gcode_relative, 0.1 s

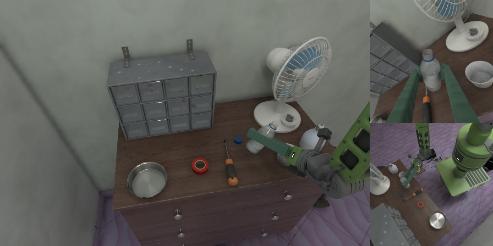R 733 27 129, 80 34 -50, 8 -88 -47, 53. Camera 193 227 742, 70 10 -71, 9 -99 -5

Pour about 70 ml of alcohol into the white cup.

G91 G1 X1.3 Y0.1 Z0.5 A3.1 B1.6 C-1.7 S50.5
